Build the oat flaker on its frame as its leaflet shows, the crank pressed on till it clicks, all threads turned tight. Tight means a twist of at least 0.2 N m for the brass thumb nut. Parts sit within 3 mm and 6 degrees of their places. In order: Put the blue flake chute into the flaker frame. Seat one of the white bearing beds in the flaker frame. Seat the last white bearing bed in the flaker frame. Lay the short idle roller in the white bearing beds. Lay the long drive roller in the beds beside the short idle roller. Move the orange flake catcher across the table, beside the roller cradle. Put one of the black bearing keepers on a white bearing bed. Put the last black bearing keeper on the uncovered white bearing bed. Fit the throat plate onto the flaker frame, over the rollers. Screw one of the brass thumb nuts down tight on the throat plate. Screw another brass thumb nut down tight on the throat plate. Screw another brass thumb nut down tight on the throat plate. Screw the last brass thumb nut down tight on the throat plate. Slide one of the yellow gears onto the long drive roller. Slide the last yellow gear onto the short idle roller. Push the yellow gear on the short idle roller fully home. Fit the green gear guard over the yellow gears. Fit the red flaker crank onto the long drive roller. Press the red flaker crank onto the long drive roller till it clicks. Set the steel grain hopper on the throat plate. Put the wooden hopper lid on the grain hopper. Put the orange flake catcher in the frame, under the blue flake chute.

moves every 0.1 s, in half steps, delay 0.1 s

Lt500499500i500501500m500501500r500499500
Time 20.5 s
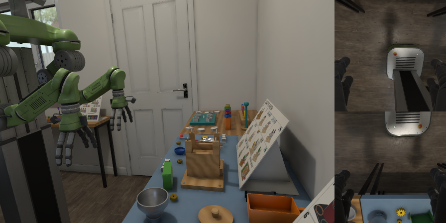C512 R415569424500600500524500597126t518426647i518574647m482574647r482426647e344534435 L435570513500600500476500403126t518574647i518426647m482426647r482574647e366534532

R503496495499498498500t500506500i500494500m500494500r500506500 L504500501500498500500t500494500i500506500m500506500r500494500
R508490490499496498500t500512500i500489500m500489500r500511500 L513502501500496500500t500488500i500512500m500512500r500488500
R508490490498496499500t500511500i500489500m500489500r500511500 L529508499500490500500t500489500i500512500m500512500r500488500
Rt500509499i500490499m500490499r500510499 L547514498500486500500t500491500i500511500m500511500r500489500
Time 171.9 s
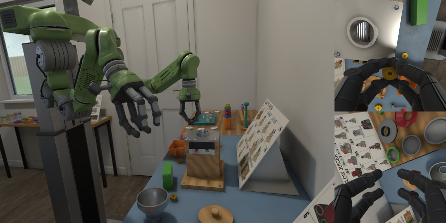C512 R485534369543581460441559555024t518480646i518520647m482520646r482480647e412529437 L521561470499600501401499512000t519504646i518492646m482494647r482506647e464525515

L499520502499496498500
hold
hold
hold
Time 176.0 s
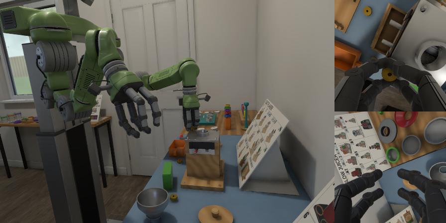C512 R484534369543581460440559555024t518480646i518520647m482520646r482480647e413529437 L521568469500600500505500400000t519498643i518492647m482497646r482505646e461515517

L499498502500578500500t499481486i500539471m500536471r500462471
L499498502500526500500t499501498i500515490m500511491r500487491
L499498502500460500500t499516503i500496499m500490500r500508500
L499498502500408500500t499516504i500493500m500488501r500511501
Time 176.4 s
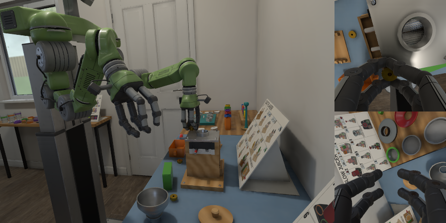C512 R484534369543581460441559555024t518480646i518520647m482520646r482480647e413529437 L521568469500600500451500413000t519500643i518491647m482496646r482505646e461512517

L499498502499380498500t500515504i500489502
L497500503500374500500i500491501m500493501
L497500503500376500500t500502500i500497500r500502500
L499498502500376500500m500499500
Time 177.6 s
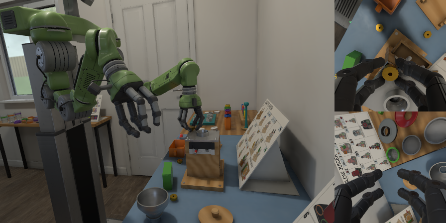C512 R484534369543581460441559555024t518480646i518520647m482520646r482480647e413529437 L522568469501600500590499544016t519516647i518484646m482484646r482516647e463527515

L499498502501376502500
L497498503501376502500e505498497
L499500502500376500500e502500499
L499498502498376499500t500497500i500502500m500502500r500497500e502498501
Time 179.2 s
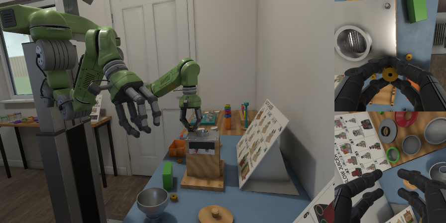C512 R484534369543581460441559555024t518480646i518520647m482520646r482480647e412529437 L522568469500600500406500533000t519505647i518493646m482494646r482507646e464529515

L498498501499596498500t499476484i500533477m500532477r500469479
L498498501500618500500t499474482i500536474m500536472r500465474
L498498501500624500500t499471478i500539468m500540467r500461469
L498498501500624500500t499468475i500542463m500542462r500458464
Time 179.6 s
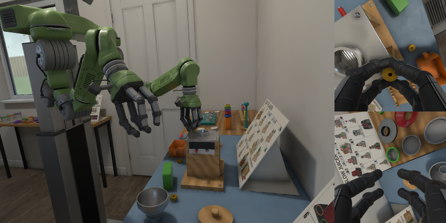C512 R485534369543581460441559555024t518480646i518520647m482520646r482480647e412529437 L522568469500600500438500579000t519502645i518495645m482497645r482504644e463527515

L498498501500624500500t499467473i500544461m500543459r500457461
L498498501499624498500
L498498501499624498500
L499498502500624500500t499467474i500543462
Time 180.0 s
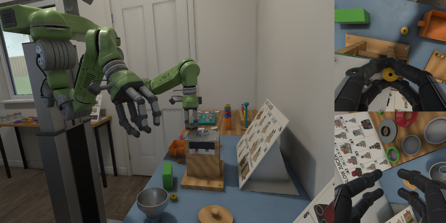C512 R485534369543581460441559555024t518480646i518520647m482520646r482480647e412529437 L522568469500600500522500597000t519501645i518496644m482497645r482504644e462523516

L499498502500622500500
L498498501500622500500
L498498501499624498500
L498496501499624498500m500545459
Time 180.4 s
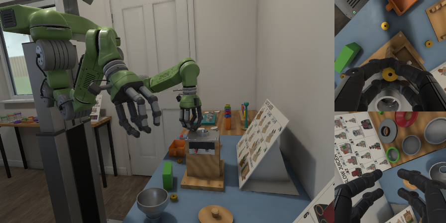C512 R485534369543581460441559555024t518480646i518520647m482520646r482480647e412529437 L522568469500600500589500545000t519502645i518495644m482496645r482504644e462519517

L499496502499624498500
L498498501502624499500
L498498501502624499500e501492498
L498498501500624500500e502502499
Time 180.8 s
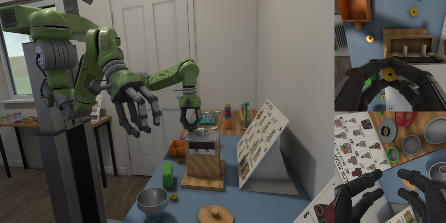C512 R485534369543581460441559555024t518480646i518520647m482520646r482480647e412529437 L522568469500600500591500459000t520502645i518496644m482496646r482504644e461515517

L499498502498622501500
Re502498499 L499496502500622500500e502502499
L499496502499624498500r500458463e502504499
L499498502499624498500t499466473e500500500
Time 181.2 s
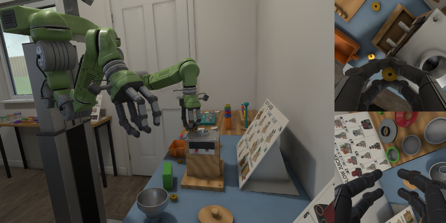C512 R485534369543581460441559555024t518480646i518520647m482520646r482480647e412529437 L521568469500600500526500404000t520502646i518495644m482497645r482503644e461515517

L499498502500616500500t499467474m500544460r500458464e502498499
L499498502500578500500t499476482i500535475m500535473r500468476
L499498502500526500500t499496495i500511494m500511492r500491495
L499498502500460500500t499511500i500492501m500491500r500511502
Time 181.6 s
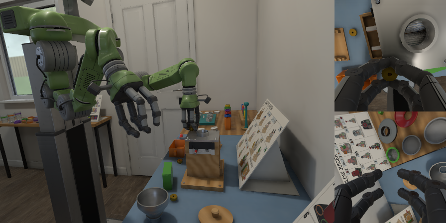C512 R484534369543581460441559555024t518480646i518520647m482520646r482480647e412529437 L521568469500600500452500412000t520503646i518495645m482496646r482503644e461515517

L499498502500406500500t499511501i500489502m500489501r500513503
L499498502500380500500m500491501
L499500502500376500500i500491502
L499500502500376500500i500497501
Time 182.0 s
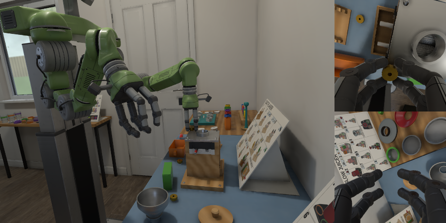C512 R485534369543581460441559555024t518480646i518520647m482520646r482480647e412529437 L522568469500600500502500400012t519515646i518487646m482486646r482514646e462518517

L499500502498376501500
L499498502500376500500
L499498502500376500500
L498498501500376500500
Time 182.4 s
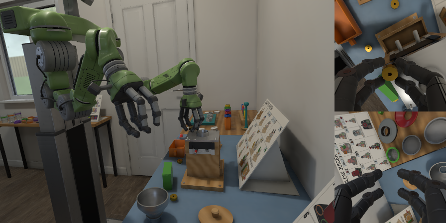C512 R485534369543581460441559555024t518480646i518520647m482520646r482480647e412529437 L522568469500600500579500439016t519516647i518484647m482484647r482516647e462523516

L497500503500376500500
L497500503500376500500
L499498502500376500500e503508497
L499498502498376501500e504500499
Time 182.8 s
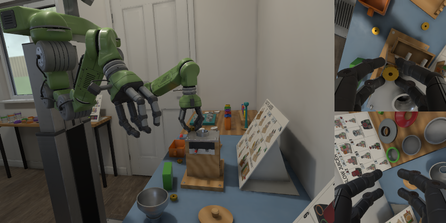C512 R485534369543581460441559555024t518480646i518520647m482520646r482480647e412529437 L521568469500600500597500523016t519516647i518484647m482484647r482516647e463528515

L499498502500376500500e502496499
L499500502500376500500e502498499
L499498502500376500500e502498499
L499500502498376501500e502500499
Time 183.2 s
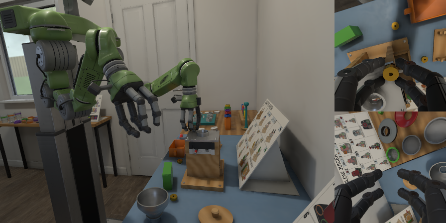C512 R484534369543581460441559555024t518480646i518520647m482520646r482480647e412528437 L522568469500600500543500590016t519516647i518484647m482484647r482516647e463528515

L499498502498374501500t500497500i500503500m500503500r500497500e502500499
L499498502498374501500t500494500i500506500m500505500r500494500
L499498502500376500500m500505500e503504497
Re500500500 L499498504500376500500t500494500i500506500m500506500r500494500e500496500
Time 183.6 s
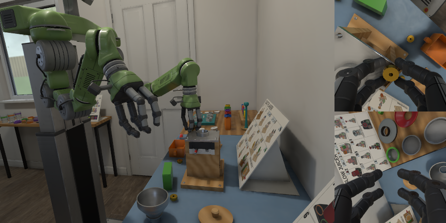C512 R484534369543581460441559555024t518480646i518520647m482520646r482480647e412528437 L521568469500600500456500590011t519513647i518486647m482486647r482514647e464529515

L497498503500384500500t500495500i500506500m500506500r500494500
L497500503500424500500t500495500i500506500m500506500r500494500
Lt500499499i500502499m500502499r500498499
Lt500484492i500522488m500522488r500478488
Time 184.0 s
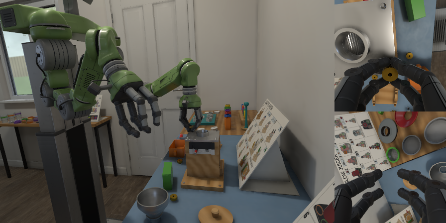C512 R484534369543581460441559555024t518480646i518520647m482520646r482480647e412528437 L521568469500600500406500535000t519507647i518492647m482492647r482507647e464529515

Lt500471481i500540471m500540471r500461471
Lt500463472i500548456m500548457r500452456
Lt500468477i500544463m500541466r500459465
L498496501500512500500t499466473i500547457m500544460r500456459
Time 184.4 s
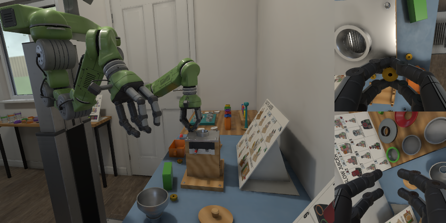C512 R485534369543581460441559555024t518480646i518520647m482520646r482480647e412528437 L522568469500600500406500533000t519504646i518495646m482496645r482503645e464529515

L498496501500552500500i500547458r500456460
L498496501499596498500
L498498501498620499500
L498498501500624500500t500466474
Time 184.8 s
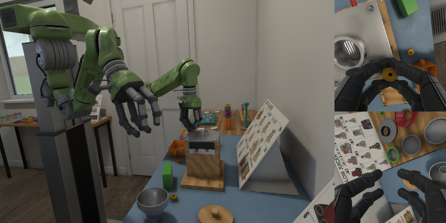C512 R485534369543581460441559555024t518480646i518520647m482520646r482480647e412528437 L522568469500600500423500563000t519503645i518494646m482497644r482503645e463528515

L498496501500624500500
L498496501500624500500r500455459
L498498501500624500500t499468475
L498498501500624500500
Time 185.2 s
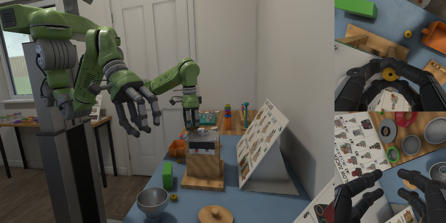C512 R485534369543581460441559555024t518480646i518520647m482520646r482480647e412528437 L522568469500600500500500600000t520501644i518495646m482497644r482504645e463524516

L497498503500624500500r500454458
L499498502499624498500i500547457
L499498502499622498500
L499498502500622500500t499471477
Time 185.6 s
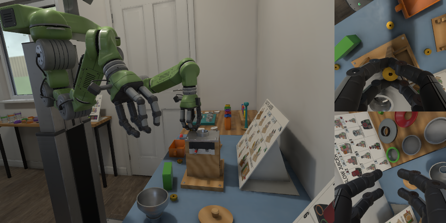C512 R485534369543581460441559555024t518480646i518520647m482520646r482480647e412528437 L522568469500600500578500563000t520499643i518495646m482496645r482505646e462520517

L498498501502624499500t499472478
L498498501499624498500t499473479i500548455
L497500503499622498500e498492501
L499500502500622500500
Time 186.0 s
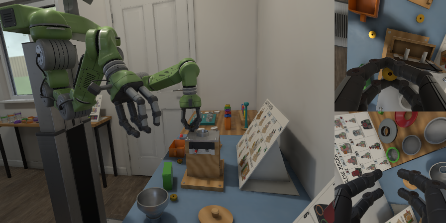C512 R485534369543581460441559555024t518480646i518520647m482520646r482480647e412528437 L522568469500600500598500480000t520498642i518494647m482496645r482505646e461516517

L499498502500624500500e503500497
L499498502500624500500t498473479
L499500502499624498500e500504500
L499498502499622498500
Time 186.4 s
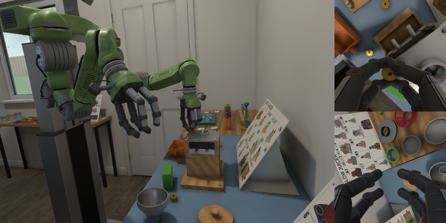C512 R484534369542581460440559555024t518480646i518520647m482520646r482480647e412529437 L522568469500600500546500411000t520498642i518492648m482496645r482505646e461515517

L499498502500624500500
L499498502500616500500t499474480i500550455m500544461r500454458
L499498502500578500500t499483488i500541468m500534474r500464472
L497498497498528501500t499503500i500517489m500510493r500488492
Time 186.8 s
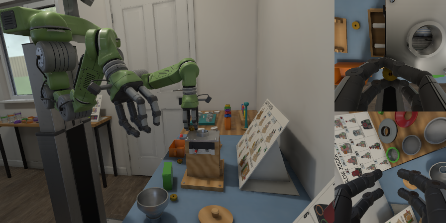C512 R484534369543581460441559555024t518480646i518520647m482520646r482480647e413529437 L522568470500600500463500407000t520496641i518491648m482496645r482505646e461513517

L496498493498460501500t499518505i500496497m500489502r500509500
L496498493500408500500t499519506i500494499m500486503r500511501
L497500497500380500500t499516505i500494500
L498498501500374500500r500510502
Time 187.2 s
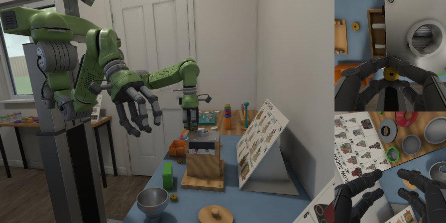C512 R485534369543581460440559555024t518480646i518520647m482520646r482480647e413529437 L522568470500600500479500402005t519509645i518489646m482491645r482508645e461514517

L497500505500374500500r500503500
L499498504500376500500r500501500
L499500502498376501500
L499498502499376498500
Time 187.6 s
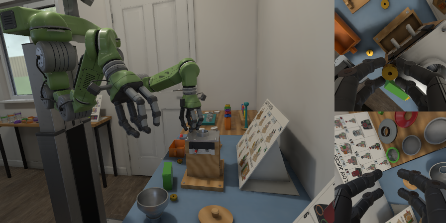C512 R484534369543581460441559555024t518480646i518520647m482520646r482480647e413529437 L521568469500600500564500423016t519516646i518484647m482484646r482517647e462519516

L497500503500376500500
L496498501500376500500
L498498501500374500500
L499498502500376500500
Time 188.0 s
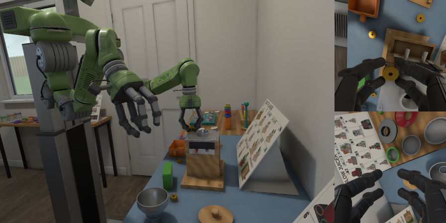C512 R484534369543581460441559555024t518480646i518520647m482520646r482480647e413529437 L521568469500600500600500501016t519516646i518484647m482484647r482516647e462524516

L499500502498376501500
L499500502498376501500e504508499
L499498502498376501500
L499498502500376500500e506500498
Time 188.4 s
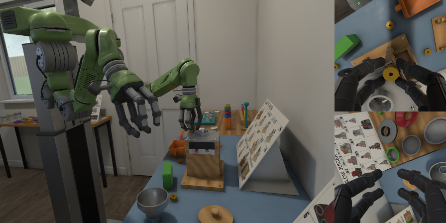C512 R485534369543581460441559555024t518480646i518520647m482520646r482480647e412529437 L521568469501600500562500579016t519516646i518484647m482484647r482516647e463528515

L499500502500376500500e506502498
L499498502500376500500t500497500i500503500m500503500r500497500e504498499
L499500502498376501500t500495500i500506500m500505500r500495500e504500501
L499498502498374501500r500495500e502498501
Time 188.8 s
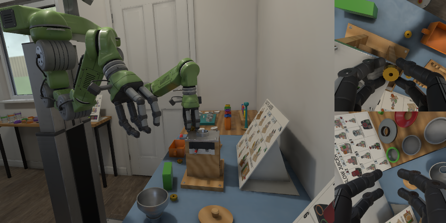C512 R484534369543581460441559555024t518480646i518520647m482520646r482480647e412529437 L521568469500600500478500597015t519516646i518485647m482485647r482516647e463529515

L499498504498374501500t500495500i500506500m500505500r500495500e504500501
L497498505500384500500t500495500i500506500m500505500r500495500e502500499
L497498503500426500500t500495500i500506500m500505500r500495500
L498498501500470500500t500495500m500505500r500495500
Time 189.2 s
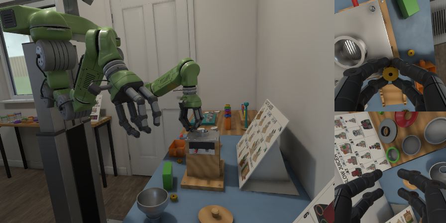C512 R485534369543581460441559555024t518480646i518520647m482520646r482480647e412529437 L522568469500600500411500545001t519509647i518492647m482490647r482510647e463528515

L499500502t500494497i500511495m500510496r500490496
Lt500480488i500530480m500529481r500471481
Lt500474483i500538472m500536473r500464473
L498498501500504500500t500473484i500539472m500537474r500463474
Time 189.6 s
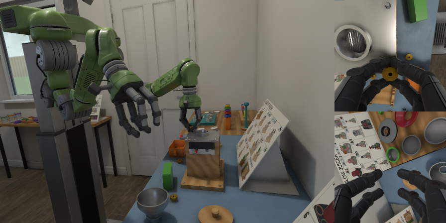C512 R485534369543581460441559555024t518480646i518520647m482520646r482480647e412529437 L522568469500600500405500533000t519506646i518495647m482494646r482506646e464529515

L498496501500512500500t500474484i500538472m500536475r500464475
L496496501499552498500
L496496501499596498500t499472481i500542467m500539470r500460470
L496498501500618500500t499469477i500545461m500542464r500457464
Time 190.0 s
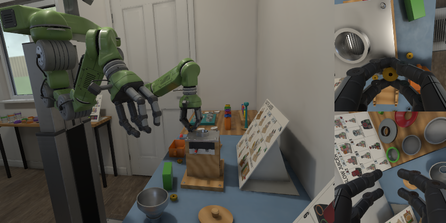C512 R485534369543581460441559555024t518480646i518520647m482520646r482480647e412529437 L522568469500600500412500547000t519504645i518495646m482496645r482505645e463528515

L499496502500622500500t499466474i500548456m500545459r500454459
L499496502500624500500
L499496502500624500500
L499496502500624500500
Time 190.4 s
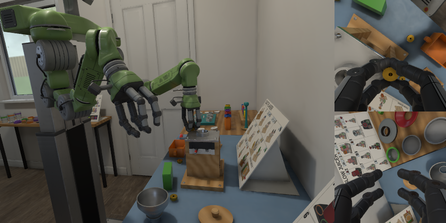C512 R485534369543581460441559555024t518480646i518520647m482520646r482480647e412529437 L522568469500600500478500598000t519504645i518495646m482496645r482505645e462525516

L499496502500624500500
L499496502499622498500
L499496502499624498500
L499496502500624500500
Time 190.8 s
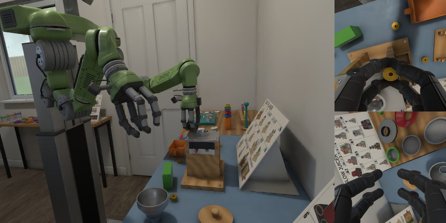C512 R484534369543581460441559555024t518480646i518520647m482520646r482480647e412529437 L521568469500600500562500579000t519504645i518495646m482496645r482505645e462521517

L499496502500624500500
L499496502499622498500
L499496502499622498500
L498496501499624498500e501490498
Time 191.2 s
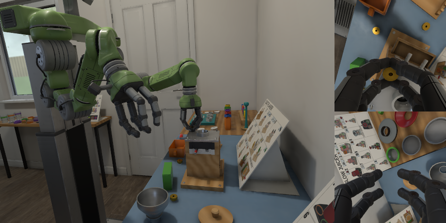C512 R485534369543581460441559555024t518480646i518520647m482520646r482480647e412529437 L521568469500600500600500502000t519503645i518495646m482496645r482505645e461517517

L500496500500624500500e503496497
L498496501500624500500e503500497
L498496501499624498500e501500498
L498496501499624498500e500502500
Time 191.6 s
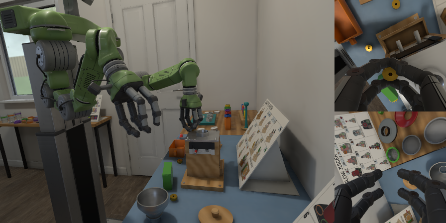C512 R485534369543581460441559555024t518480646i518520647m482520646r482480647e412529437 L521568470500600500565500424000t519503645i518495646m482496645r482505645e461515517

L498496501499622498500e501500498
L498496501500622500500e503498497
L498496501500616500500t500468475i500548457m500545460r500455460e503500497
L498496501500578500500t500477484i500538471m500535473r500465473
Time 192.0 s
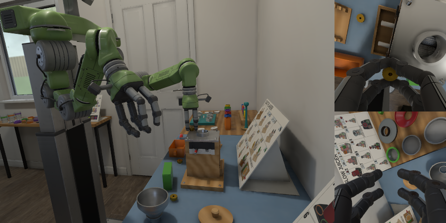C512 R485534369543581460441559555024t518480646i518520647m482520646r482480647e412529437 L522568470500600500483500402000t519503645i518495646m482496645r482505645e461515517

L498496501500526500500t500496496i500513491m500511493r500489493
L498496501500460500500t499511502i500492500m500491501r500509501
L498498501500406500500t499511502i500489500m500489501r500511501
L498498501500380500500
